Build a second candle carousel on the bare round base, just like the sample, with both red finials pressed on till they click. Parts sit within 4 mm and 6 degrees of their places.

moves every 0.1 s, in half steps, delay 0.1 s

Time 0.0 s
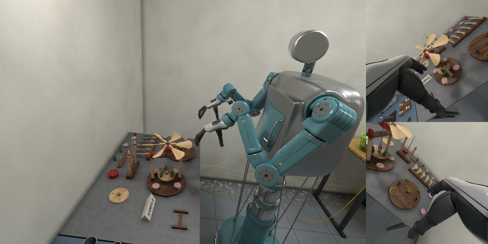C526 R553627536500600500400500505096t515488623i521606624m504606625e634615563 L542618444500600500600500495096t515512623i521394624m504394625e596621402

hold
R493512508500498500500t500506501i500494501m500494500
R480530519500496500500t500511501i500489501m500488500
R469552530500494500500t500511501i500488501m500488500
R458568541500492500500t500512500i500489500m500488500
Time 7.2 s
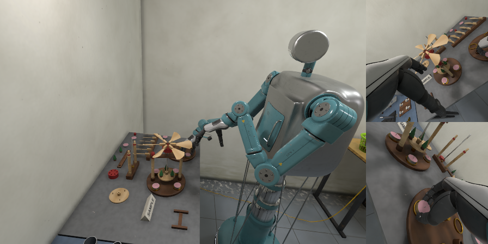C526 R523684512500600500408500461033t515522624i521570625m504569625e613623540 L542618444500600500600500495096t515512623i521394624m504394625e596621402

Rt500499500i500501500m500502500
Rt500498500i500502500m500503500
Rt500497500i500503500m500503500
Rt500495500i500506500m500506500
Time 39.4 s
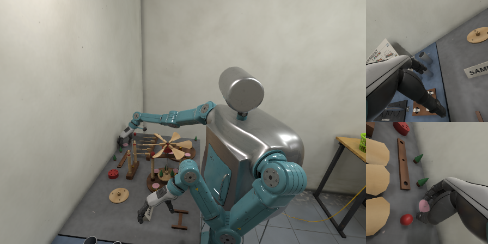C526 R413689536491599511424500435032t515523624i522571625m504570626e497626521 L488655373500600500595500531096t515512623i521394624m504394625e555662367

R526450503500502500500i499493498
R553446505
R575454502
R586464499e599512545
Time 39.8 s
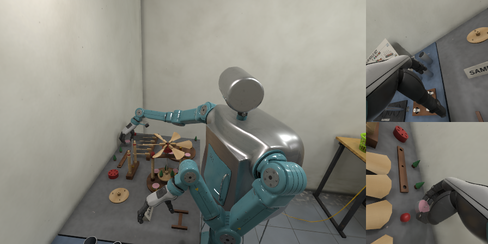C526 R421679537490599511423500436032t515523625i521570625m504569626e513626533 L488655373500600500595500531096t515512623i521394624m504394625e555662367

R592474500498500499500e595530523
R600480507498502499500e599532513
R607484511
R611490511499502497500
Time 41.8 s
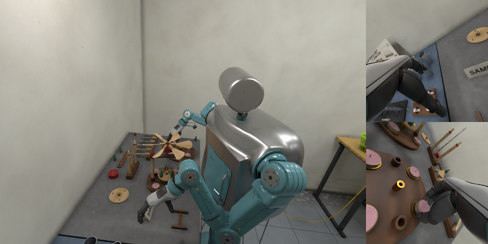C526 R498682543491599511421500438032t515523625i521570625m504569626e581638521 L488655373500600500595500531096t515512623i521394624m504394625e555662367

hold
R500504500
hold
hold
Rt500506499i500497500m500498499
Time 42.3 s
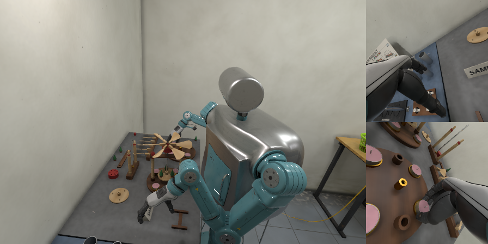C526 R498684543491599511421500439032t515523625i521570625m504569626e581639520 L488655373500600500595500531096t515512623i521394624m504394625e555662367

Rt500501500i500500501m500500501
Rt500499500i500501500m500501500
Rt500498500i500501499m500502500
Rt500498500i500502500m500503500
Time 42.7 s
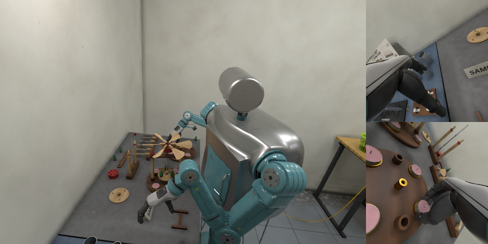C526 R498684543491599511421500439035t515520625i521571625m504570626e581639520 L488655373500600500595500531096t515512623i521394624m504394625e555662367

Rt500498500i500503500m500504500
Rt500494500i500507500m500507500
Rt500495500
Rt500497500i500503500
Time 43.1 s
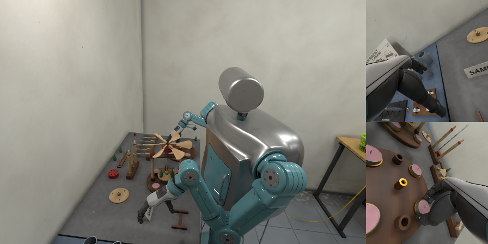C526 R498684543492599511421500439047t515516625i521577625m504577626e580639520 L488655373500600500595500531096t515512623i521394624m504394625e555662367

hold
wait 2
R500484500498502499500t500507499i500495500m500494499
R498470499497504498500
R495468497491512492500t500506500i500495500m500495500
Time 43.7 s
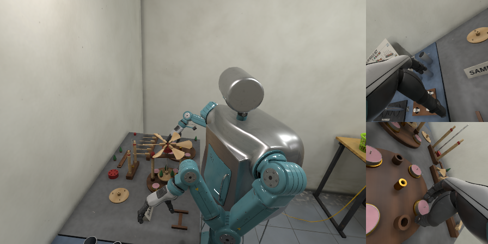C526 R498683543492599511420500439045t515517625i521576625m504577626e581639521 L488655373500600500595500531096t515512623i521394624m504394625e555662367

R490472494485520487500t500504500i500495500m500496500
R479470484479522484500t500503500m500496500
R471466474475520483500t501508498i500495499m500497499
R463462465470518485500t500501500i500499500m500499500
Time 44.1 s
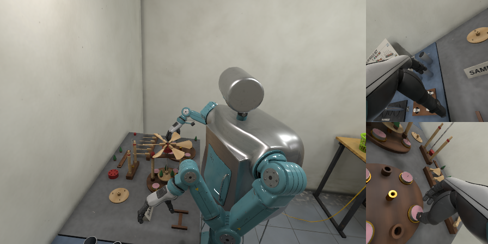C526 R496676541501600501414501449032t515523624i521570625m504570625e578637525 L488655373500600500595500531096t515512623i521394624m504394625e555662367

R455462458468516484500t500506499i500496499m500498500
R448462450467512486500t501514497i499490498m500495499
R442460444464508486500t500498501i500501501m500500501
R438458439464506486500m500502501
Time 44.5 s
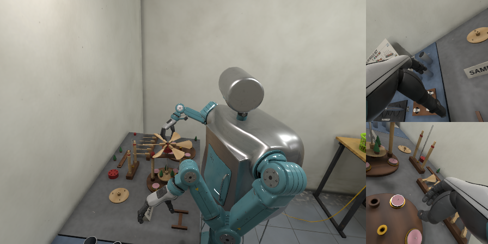C526 R487668531512597478409502459019t516532623i521564624m504567625e568635531 L488655373500600500595500531096t515512623i521394624m504394625e555662367

R436458438464504486500
R438456439463504488500
R442456441463506488500
R442454444463506488500
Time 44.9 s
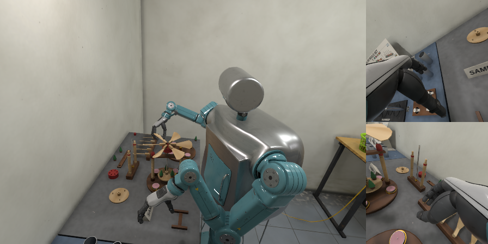C526 R473657515521584449407501463028t515525625i521568626m504569626e550635536 L488655373500600500595500531096t515512623i521394624m504394625e555662367

R445452448465508489500
R446450450464508491500
R449450452464508491500
R452448454464508491500
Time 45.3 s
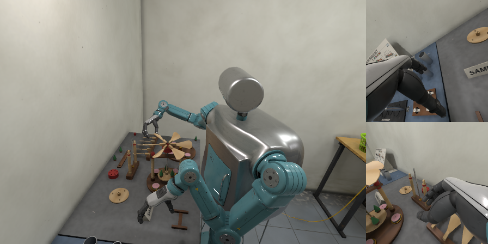C526 R462647504524568431406500467028t515525625i521568626m504569626e541634536 L488655373500600500595500531096t515512623i521394624m504394625e555662367

R454450455464510491500
R452456454462510490500
R454464451462510490500
R456474447463508492500
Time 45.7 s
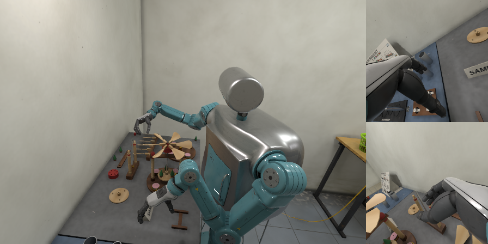C526 R452636494524544414404499473028t515525625i521568626m504569626e532636534 L488655373500600500595500531096t515512623i521394624m504394625e555662367

R458482441462508494500
R458490437462508494500e477532464
R460498438465508493500e478536458
R466504443471506495500e482536455
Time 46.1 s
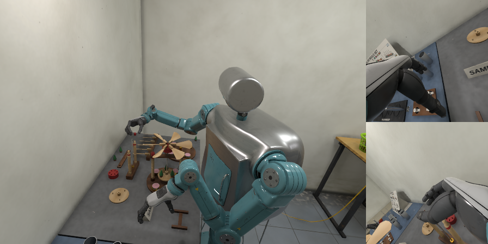C526 R443631481521517404402498478028t515525625i521568626m504569626e526642527 L488655373500600500595500531096t515512623i521394624m504394625e555662367

R474508453476504498500e486532460
R485506473485504498500
hold
R500500500
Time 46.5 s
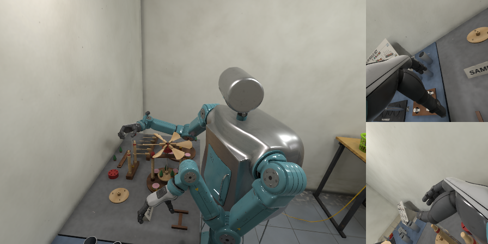C526 R437631471518499402402498482028t515525625i521568626m504569626e523648519 L488655373500600500595500531096t515512623i521394624m504394625e555662367

R500500500
Rt499492500i500494500m500493500
Rt499491500i500480494m500482492
Ri499480493m500481491
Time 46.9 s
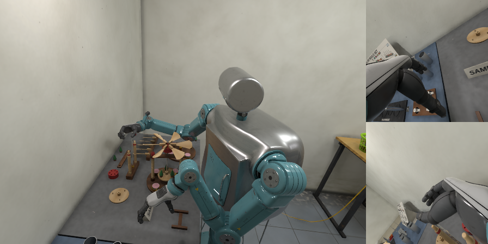C526 R437631471517499402402498483028t515521625i521564626m504564625e523648519 L488655373500600500595500531096t515512623i521394624m504394625e555662367

Ri499481492m501483490
Ri499488492m501486489
Ri499492494m500491491
Ri499495495
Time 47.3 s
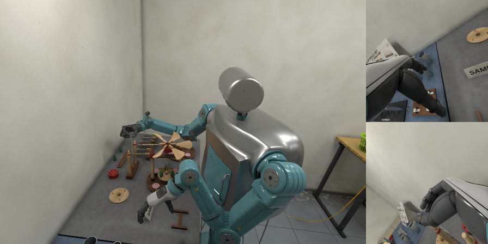C526 R437631471517499402402498483009t514516625i520540615m505541611e523648519 L488655373500600500595500531096t515512623i521394624m504394625e555662367

Ri499496495
Ri500497495
hold
hold
R498520499t499498500i500500499
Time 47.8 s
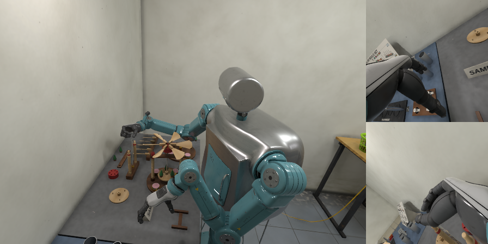C526 R437631471517499402402498483006t514516625i520535608m505539608e523648519 L488655373500600500595500531096t515512623i521394624m504394625e555662367

R497540498501500498500
R498546499
R500542500t500499500
R500528500t500499500
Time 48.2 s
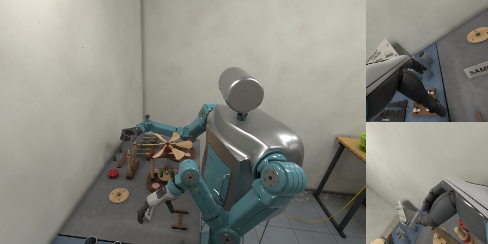C526 R436639471517499402402498483008t513515625i520535607m505539608e523650517 L488655373500600500595500531096t515512623i521394624m504394625e555662367

hold
hold
hold
Rt499502501
hold
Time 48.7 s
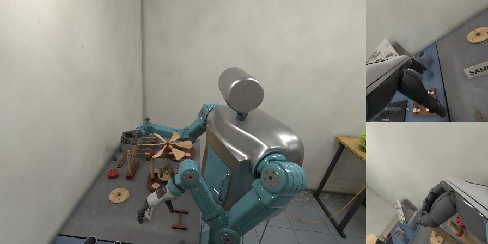C526 R436641471517499402402498483008t513514625i520535607m505539608e523650516 L488655373500600500595500531096t515512623i521394624m504394625e555662367

hold
Rt500504501
Rt501505500
Rt501506500
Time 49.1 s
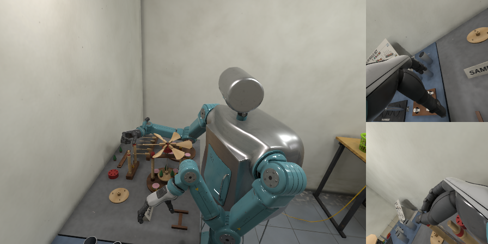C526 R436641471517499402402498483005t513518626i520535607m505539608e523650516 L488655373500600500595500531096t515512623i521394624m504394625e555662367

Rt501507500
hold
Rt500505500i500499500
Rt500506500i500498500
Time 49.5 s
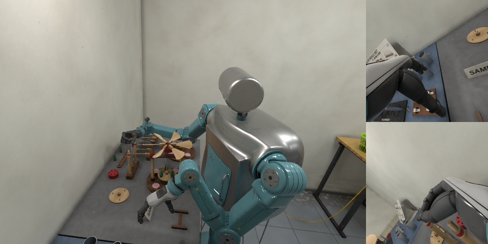C526 R436641471517499402402498483001t513522626i520536608m505539608e523650516 L488655373500600500595500531096t515512623i521394624m504394625e555662367

Rt500508499i500497499
Rt500510499
R500496500t500511498i499496496
R500480500
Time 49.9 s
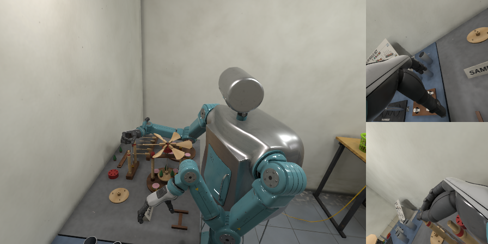C526 R436641471517499402402499483000t513524626i520536609m505539608e523650516 L488655373500600500595500531096t515512623i521394624m504394625e555662367

R502464501
R506460506500504500500i500498498
R516464512500508500500i500497498
R539474529500510500500i500496497
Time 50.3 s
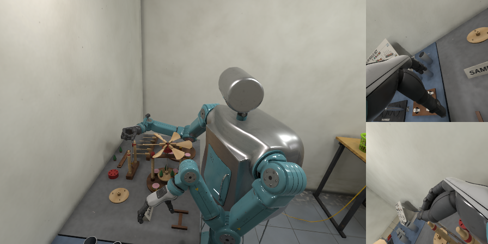C526 R437634471516500401401499485000t512525626i520537608m505540608e524649518 L488655373500600500595500531096t515512623i521394624m504394625e555662367

R563484548500510500500m500498499
R578492561500510500500t502510499i500497498m500497498
R584494567500508500500
R586496568500506500500
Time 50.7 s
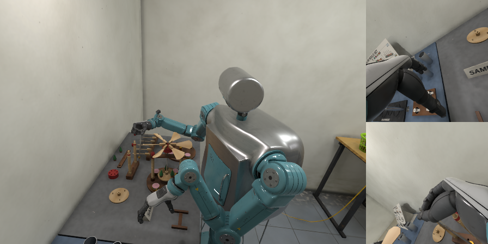C526 R453631484507500400400499493000t513525626i520537608m505539608e543649523 L488655373500600500595500531096t515512623i521394624m504394625e555662367

R587498569498506499500
R587496569498506499500
R588494567498508499500e577486494
R588490567500508500500e576484493
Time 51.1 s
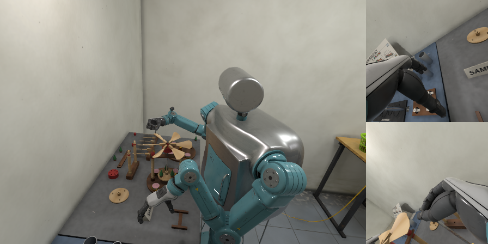C526 R469630497501500400400500499000t513525626i520537608m505539608e556648522 L488655373500600500595500531096t515512623i521394624m504394625e555662367

R588488567499508502500e568484490
R587490569497508501500
R587494569498508499500
R587500569500508500500
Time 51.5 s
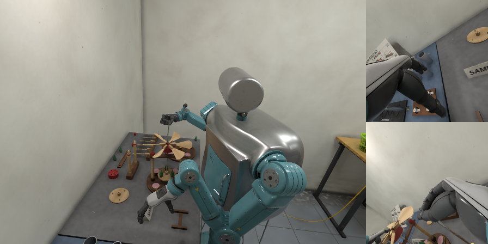C526 R487627511494500400400500506000t513525626i520537608m505539608e572645520 L488655373500600500595500531096t515512623i521394624m504394625e555662367

R586504568500508500500
R572508560500506500500
R556508546500504500500
R532506525
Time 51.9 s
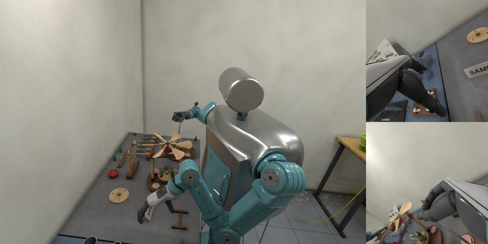C526 R503628525488501401401500512000t513525626i520537608m505539608e581641518 L488655373500600500595500531096t515512623i521394624m504394625e555662367

R511502509
hold
hold
R498506499494500494500
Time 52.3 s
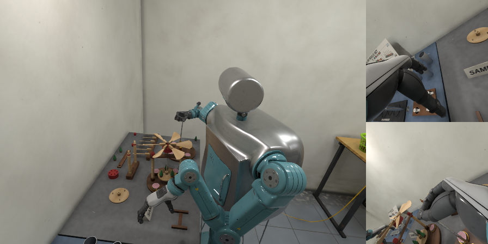C526 R506629527488500401401500512000t513525626i520537608m505539608e582640518 L488655373500600500595500531096t515512623i521394624m504394625e555662367

R497508498489500491500
R497506498492500493500
hold
R501500498
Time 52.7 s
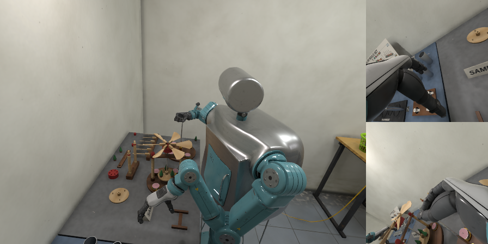C526 R505630526487496401401505512000t513525626i520537608m505539608e582640518 L488655373500600500595500531096t515512623i521394624m504394625e555662367

hold
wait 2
R500502500
R500504500
R500512500
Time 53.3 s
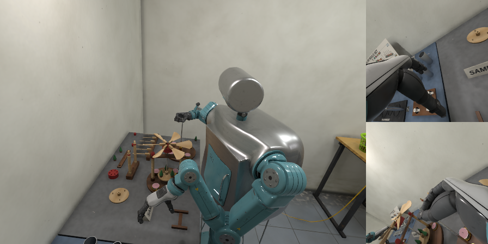C526 R506630526487496401401505512000t513525626i520537608m505539608e583640518 L488655373500600500595500531096t515512623i521394624m504394625e555662367

R501520498
R501516498
R500506500
hold
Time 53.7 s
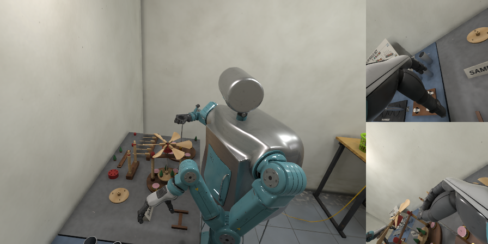C526 R506633526488496401401505512000t513525626i520537608m505539608e582641517 L488655373500600500595500531096t515512623i521394624m504394625e555662367

hold
R499510502
R499520502
R500522500
R500518500
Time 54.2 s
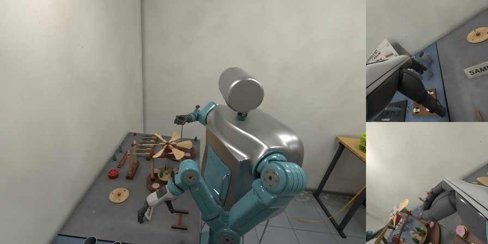C526 R506636526487496401401505512000t513525626i520537608m505539608e581642516 L488655373500600500595500531096t515512623i521394624m504394625e555662367

R500510500
R500504500
hold
hold
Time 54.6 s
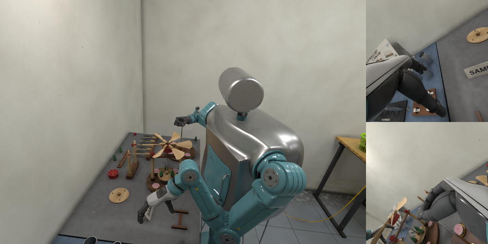C526 R506638526487496401401505512000t513525626i520537608m505539608e581643516 L488655373500600500595500531096t515512623i521394624m504394625e555662367

Rt500497499i500499500m500499499
Rt501495500i500499500
Rt502495500i500500499
Rt502492500
Rt501492500
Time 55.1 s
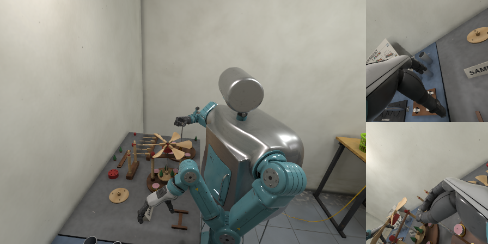C526 R506638526487496401401505512003t514519626i520536608m505538607e581642516 L488655373500600500595500531096t515512623i521394624m504394625e555662367

Rt499494499i500500501
Rt498495499
Rt498496499
Rt498499500
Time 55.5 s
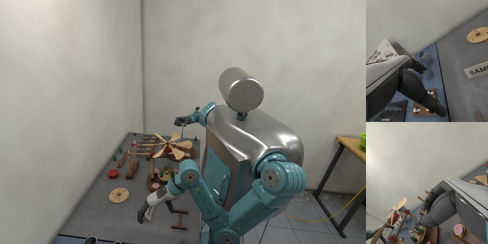C526 R506638526487496401401505512011t513511625i520536609m505538607e581642516 L488655373500600500595500531096t515512623i521394624m504394625e555662367

Rt499502500
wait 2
R500482500t500501500
R500462500t500501500
R500454500
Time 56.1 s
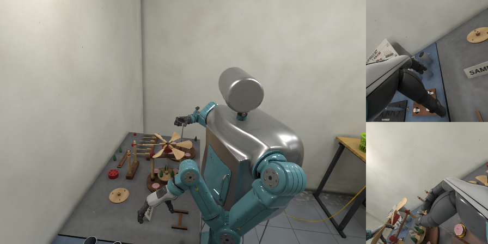C526 R506636526487496401401505512010t512512625i520536609m505538607e581642516 L488655373500600500595500531096t515512623i521394624m504394625e555662367

R500456500
R500472500e508486507
hold
hold
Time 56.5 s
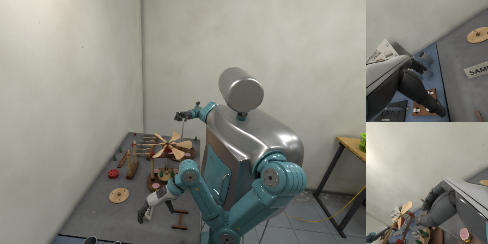C526 R506628526488496401401505512010t512513625i520536609m505538607e583639518 L488655373500600500595500531096t515512623i521394624m504394625e555662367

hold
R495498501507498500500t501504499 L488504493502508501500t500498501i500502501m500503500e494502478
R487494502515496497500 L475508483504516505500t500492501i500508501m500508500e492502454
R479490500525496496500 L461510475506522506500t500489501i500511501m500512500e490498432
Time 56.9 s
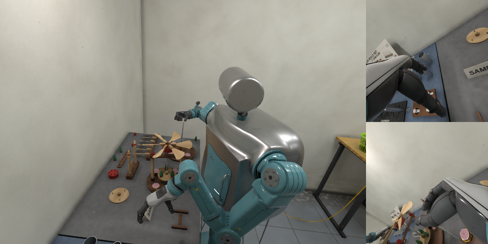C526 R505628526488498401401505512009t513514625i520536609m505538607e583639519 L487655373500600500596500529096t515512623i521395624m504394625e555662365

R474490501533494496500 L454512471509528505500t500488500i500512500m500512500e489490420
R473490503534492497500 L449510468509532505500t500488500i500511500m500512500e486484411
R473492503534492497500 L445508468509534505500t500488500i500511500m500512500e482478411
R471492502536494498500 L445504468508534502500t500486500i500512500m500512500e476468413
